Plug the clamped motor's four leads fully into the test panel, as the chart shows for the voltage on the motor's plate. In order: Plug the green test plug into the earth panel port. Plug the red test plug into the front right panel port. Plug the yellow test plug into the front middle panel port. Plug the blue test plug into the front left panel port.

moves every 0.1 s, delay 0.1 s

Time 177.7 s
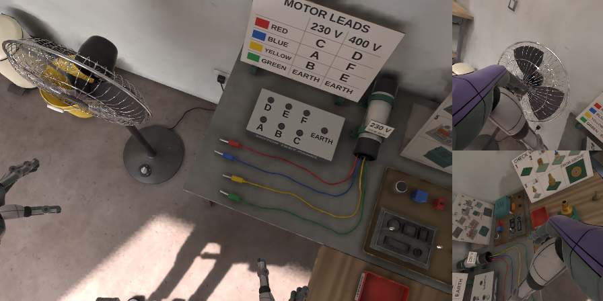C576 R530694231527551581576541449096t515488623i521606624m504606625r487607622e532681145 L403695279576549543552496414096t515512623i521394624m504394625r487393622e317712240

hold
Rm500498500
Ri498500500m500481499r500489501
Ri496500500m500456485r500458494
Ri495500500m502446462r502437467
Rm502461457r503451448
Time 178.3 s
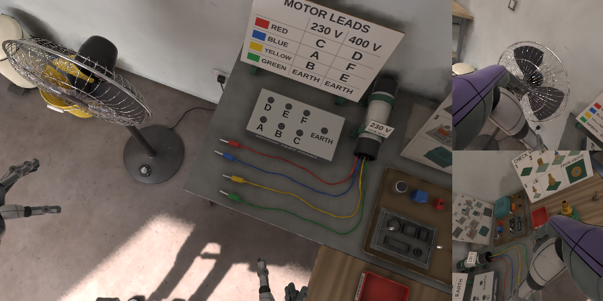C576 R530694231527551581576541449085t515488623i518605624m504570616r487575619e532681145 L403695279576549543552496414096t515512623i521394624m504394625r487393622e317712240

Ri498500500m502484471r502480459
Rr501497481
Rm500499494r500499493
Ri500499500m500500495r500500495
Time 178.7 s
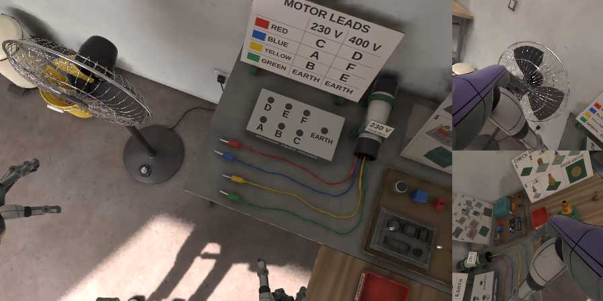C576 R530694231527551581576541449072t515488623i515605624m506543578r490539570e532681145 L403695279576549543552496414096t515512623i521394624m504394625r487393622e317712240

R500497500t500506502i500494502
R500492500t500511501i500489501e496492497
R500492500t500511501i500485501e495491496
Rt500511500i500489500e497496498
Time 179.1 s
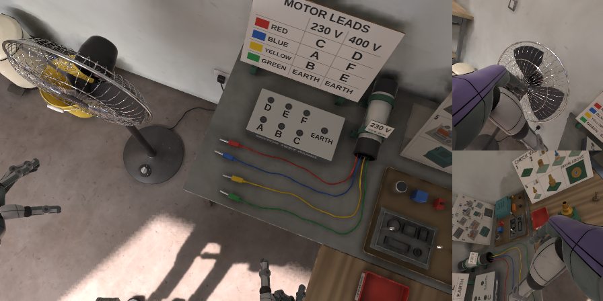C576 R530692231527551581576541449058t515496625i515595626m506544574r490540566e531680144 L403695279576549543552496414096t515512623i521394624m504394625r487393622e317711240

Rt500511500i500490500
Rt500511500i500489500
Rt500511500i500491500
Rt500503500
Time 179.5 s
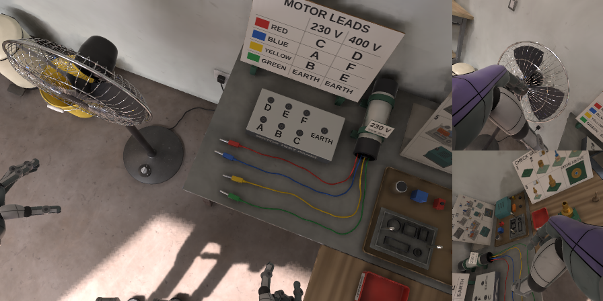C576 R530691231527551581576541449037t515510625i515581626m506544574r490540566e530679144 L403695279576549543552496414096t515512623i521394624m504394625r487393622e317712240

Rt500503500 B503499500
Rt500502500 B513495500
Rt500503500 B526490500
Ri500496500 B535487500
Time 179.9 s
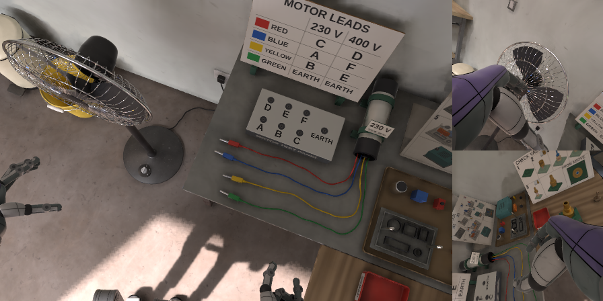C576 R531691234527551582576541449032t515514625i515578626m506544574r490540566e531679146 L405695281576549544552496414096t515512623i521394624m504394625r487393622e318712242

Ri500499500 B532488500
Rt500501500 B520492500
hold
hold
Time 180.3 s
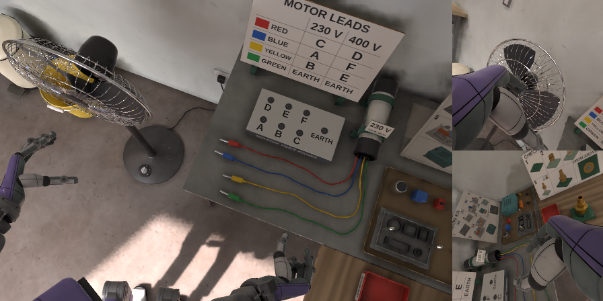C576 R538692247527552581576541449029t515516625i515577626m506544574r490540566e537679159 L411696295576549543552496414096t515512623i521394624m504394625r487393622e324712254

hold
hold
hold
hold
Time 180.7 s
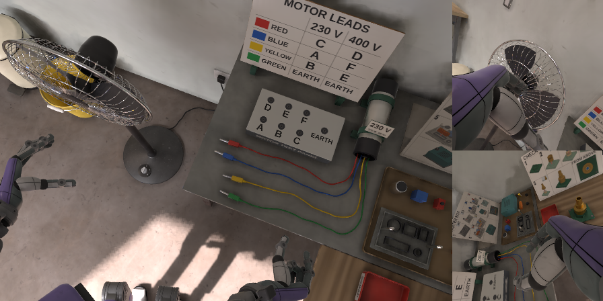C576 R537691246527551581576541449029t515516625i515577626m506544574r490540566e537679158 L410696293576549543552496414096t515512623i521394624m504394625r487393622e324712254

hold
hold
hold
hold
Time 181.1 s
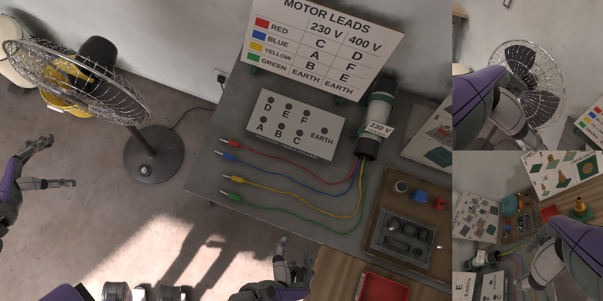C576 R537691245527551581576541449029t515516625i515577626m506544574r490540566e537679158 L410695293576549543552496414096t515512623i521394624m504394625r487393622e324712254

R500500501
R498502503501500501500
R497504507502499503500e500499501
R495506510503498505500e500498502
R493507513504498506500e501498503
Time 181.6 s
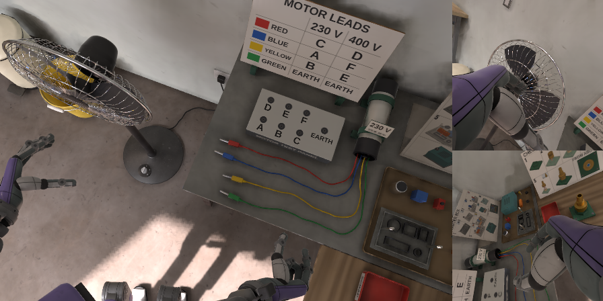C576 R536692247525551582575543450029t515516625i515577626m506544574r490540566e537679159 L410696293576549543552496414096t515512623i521394624m504394625r487393622e324712254

R491510517506498508500e501498505
R489512519507498511500e500497505
R486514521507498513500e501497507
R484515523507498514500e502497509
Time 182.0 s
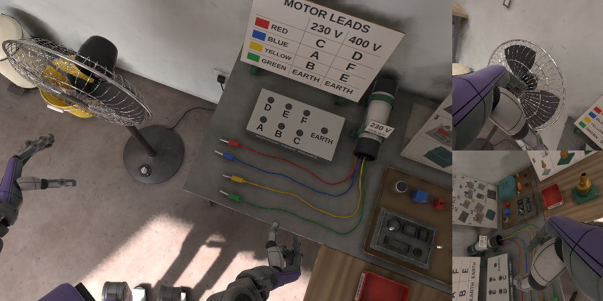C576 R532696255517546587570556456029t515516625i515577626m506544574r490540566e537677161 L410695293576549543552496414096t515512623i521394624m504394625r487393622e324712254

R482517525508498517500e502497509
R480518524508499519500e501496509
R477520524508500522500e502497510
R475521525508501525500e503499511
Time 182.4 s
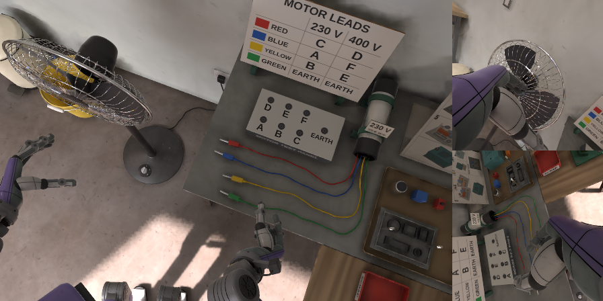C576 R524703266505538592554577465029t515516625i515577626m506544574r490540566e538675165 L410695293576549543552496414096t515512623i521394624m504394625r487393622e324712254

R473523525508502528500e502498512
R473523523507503530500e502499512
R471522522506505533500e503500514
R472521520505507535500e503500514
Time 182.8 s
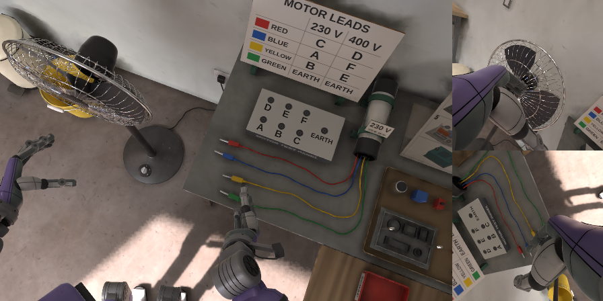C576 R512713277495526596517595475029t515516625i515577626m506544574r490540566e539674171 L410695293576549543552496414096t515512623i521394624m504394625r487393622e324712254

R472521519504509538500e503501515
R473520518502510540500e503502516
R475518516501511541500e503503516
R479516514500513542500e503505516
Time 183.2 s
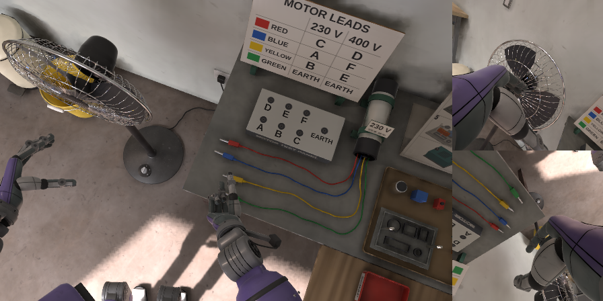C576 R500722285497518598460590483029t515516625i515577626m506544574r490540566e540674179 L410696293576549543552496414096t515512623i521394624m504394625r487393622e324712254

R481515513499514544500e504507516
R482510514498514547500e504510518
R483501515499514548500e506514517
R488493517501517549500e507519516
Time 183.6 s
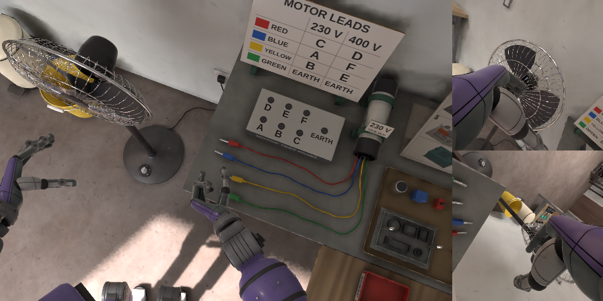C576 R492727292506519598411546496029t515516625i515577626m506544574r490540566e541675186 L410695293576549543552496414096t515512623i521394624m504394625r487393622e324711254

R499488518501520545500e507522513
R510488517501521539500e507522509
R520495516500524534500e507520507
R530504513497527531500e505521507
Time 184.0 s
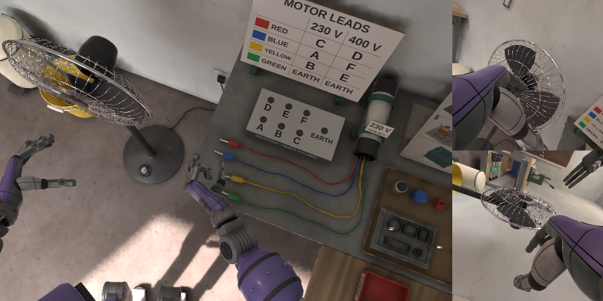C576 R492724299519526595405480525029t515516625i515577626m506544574r490540566e544683192 L410695293576549543552496414096t515512623i521394624m504394625r487393622e324712254

R537514507494529528500e504520505
R540523500491530525500e504519502
R542532493488532523500e505519500
R541538485486531520500e503519500
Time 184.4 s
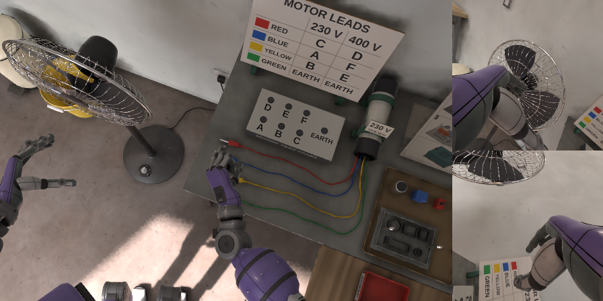C576 R508730302542547578441449562029t515516625i515577626m506544574r490540566e546692194 L410696293576549543552496414096t515512623i521394624m504394625r487393622e324712254

R538541478484530518500e504519496
R535541472483529519500e503523492
R531536471484526521500e504529484
R524528475488521523500e502537479
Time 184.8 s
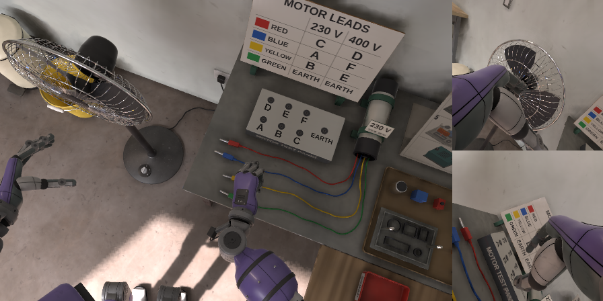C576 R525748292551575542492456589029t515516625i515577626m506544574r490540566e548701191 L410696293576549543552496414096t515512623i521394624m504394625r487393622e324712254

R515521481492516523500e500539478
R506518486495511522500e496539483
R499516490496508522500e494537487
R495515493497506522500e492537490
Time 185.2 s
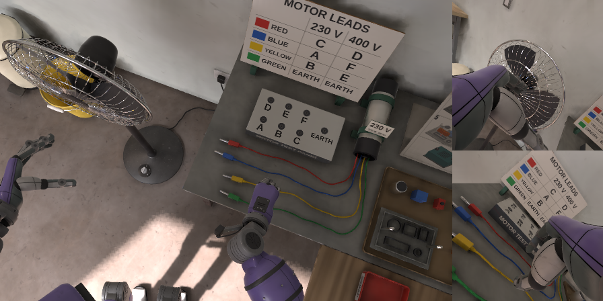C576 R531760282528594520528472592029t515516625i515577626m506544574r490540566e547719183 L410695293576549543552496414096t515512623i521394624m504394625r487393622e324712254

R491513495498504520500e491533493
R488511496498503519500e490532495
R486508498499502518500e490528497
R486506499500501517500e490525498
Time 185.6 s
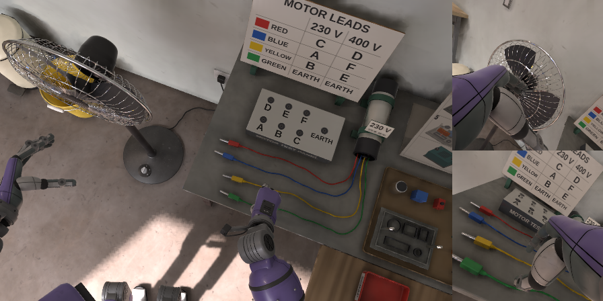C576 R527766279498599515541487590029t515516625i515577626m506544574r490540566e543734179 L410695293576549543552496414096t515512623i521394624m504394625r487393622e324712254

R486504500500500515500e490523499
R487503500500499513500e491519500
R489502501500499510500e492515501
R491501501501499508500e493512502
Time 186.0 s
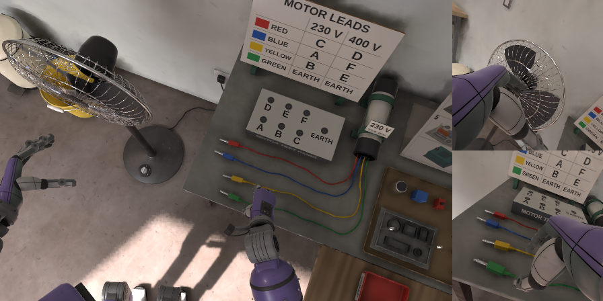C576 R519768279475596515543497590029t515516625i515577626m506544574r490540566e539744179 L410695293576549543552496414096t515512623i521394624m504394625r487393622e324712254

R493501501501499506500e495509500
R495501500500499504500e497506500
hold
hold
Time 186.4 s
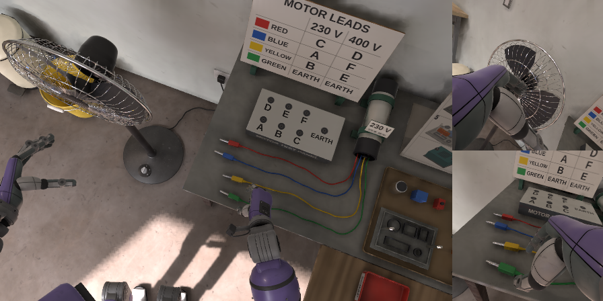C576 R516768279466593516542500591029t515516625i515577626m506544574r490540566e537748179 L410695293576549543552496414096t515512623i521394624m504394625r487393622e324712254

hold
R495509502t500505500i500495500
R491519504
R490521505t500505500i500494500
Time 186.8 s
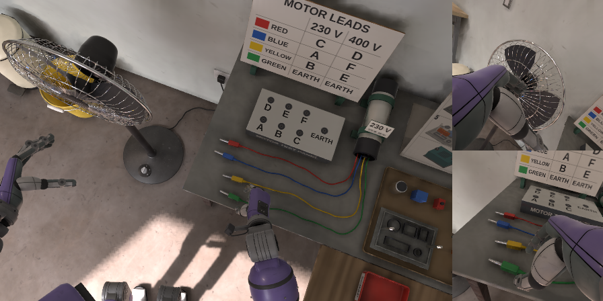C576 R514771280466593515542500591026t515518625i516574626m506544574r490540566e536749179 L410695293576549543552496414096t515512623i521394624m504394625r487393622e324712254

R491519504t500505500i500494500
R493515503t500505500i500494500
R496510502t500505500i500494500
R498505501t500505500i500494500
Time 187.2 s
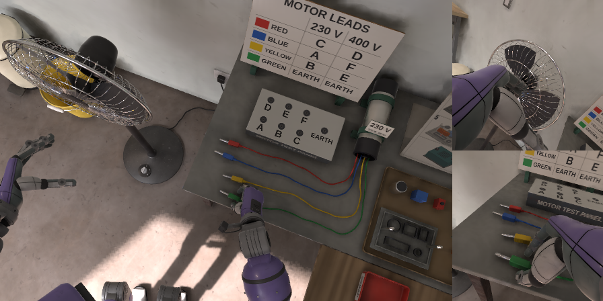C576 R511778282466593515542500591016t515524625i516567626m506544574r490540566e534752180 L410695293576549543552496414096t515512623i521394624m504394625r487393622e324712254

Rt500505500i500494500
Rt499506500i500493500
Rt499506500i500493500
R500501500t499507499i500493499
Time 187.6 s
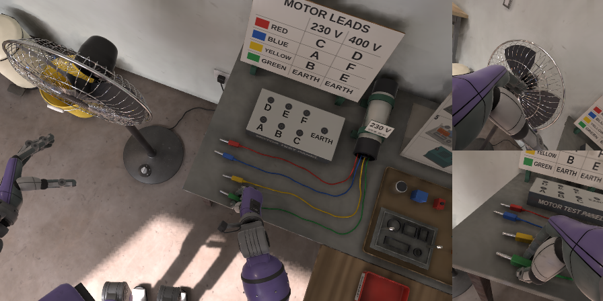C576 R510779282466593515542500591008t516529625i516560626m506544574r490540566e533753180 L410695293576549543552496414096t515512623i521394624m504394625r487393622e324712254

Rt499508499i501493499
Rt500508498i501493498
Rt501515495i503486495m500500497r500500497
Rt502523492i504479491
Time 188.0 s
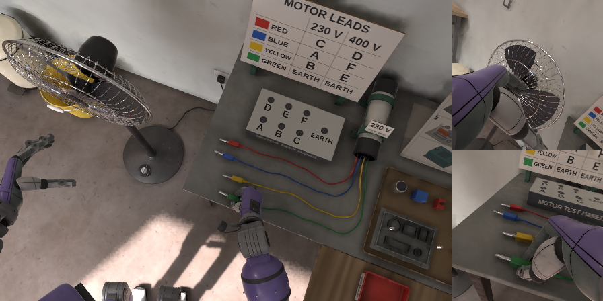C576 R510779282466593515542500591004t516531625i516556626m506544573r490540566e533753180 L410695293576549543552496414096t515512623i521394624m504394625r487393622e324712254

Rt502524491i504478490m500500497r500500497
R500499501m500500497r500500497
R502490502500499498500m500500497r500500497
R505479504501498496500t501520493i503481492m500500497r500500497
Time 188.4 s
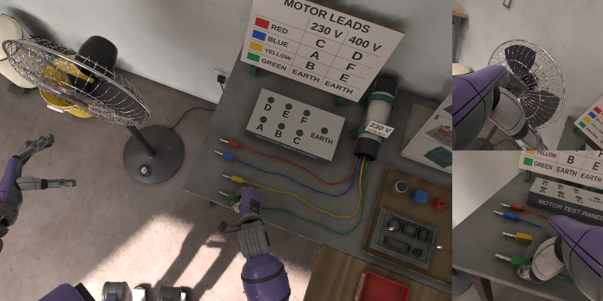C576 R511777282467593515541500591003t516532625i516556626m506544569r490540561e534752181 L410696293576549543552496414096t515512623i521394624m504394625r487393622e324712254

R506469506501496491500t500513496i502487495m500500497r500501497
R507463508501494486500t501511497i502489496m500500497r500501497
R509464509500494484500m500500497
R510466509500494483500m500500497r500501498
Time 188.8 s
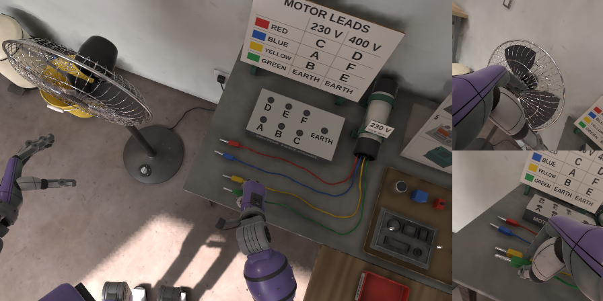C576 R514765285481597514535493594004t515531625i516556626m506544566r490541558e539745186 L410695293576549543552496414096t515512623i521394624m504394625r487393622e324712254

R512469511501493483500
R514473513501493484500m500501498r500501499
R517478515501493484500
R519483517501493484500r500501499
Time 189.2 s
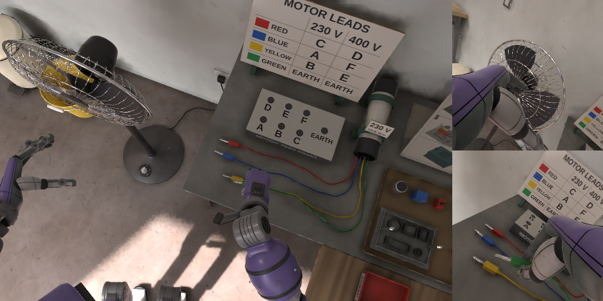C576 R521752290505599514522485596004t515531625i516556626m506545563r490542556e543734194 L410695293576549543552496414096t515512623i521394624m504394625r487393622e324712254

R520488517501493484500t501513496
R521491518501493483500t501515496i502486495
R521495518501493483500t502517495i503484494
R522498519501493483500t502519494i503482493
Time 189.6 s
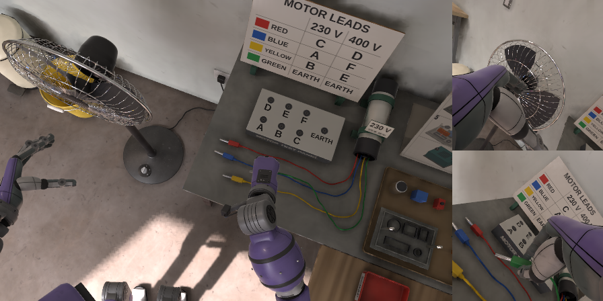C576 R531747297528595516507481598004t515532625i516556626m506545563r490543556e543731200 L410695293576549543552496414096t515512623i521394624m504394625r487393622e324712254

R522500519501493484500t502521493i504479491
R522501519501493483500t502523492i504478490
R522501518501493483500
R523501518501493483500
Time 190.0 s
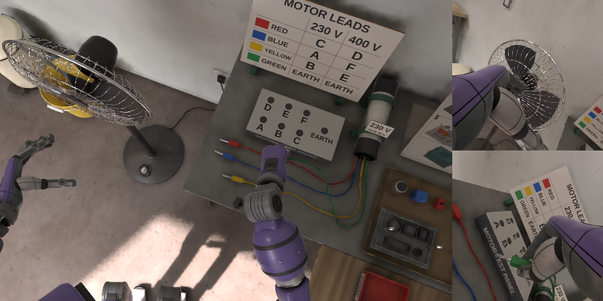C576 R542747306549585521492481598004t516532625i517556626m506545563r490543556e542732204 L410695293576549543552496414096t515512623i521394624m504394625r487393622e324712254

R523501519501493484500i503478490
R523501519501493484500
R523501519502494483500
R524501519502493483500
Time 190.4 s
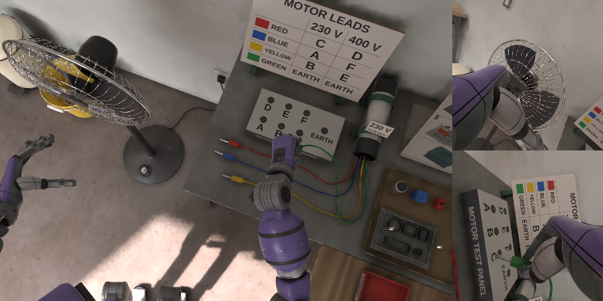C576 R553746314566570527477484596004t515532625i516556626m506545563r490543556e541733207 L410695293576549543552496414096t515512623i521394624m504394625r487393622e324712254

R526501520501493483500
R528502521501493483500
R528503522501493484500t504523492
R528505521501493485500
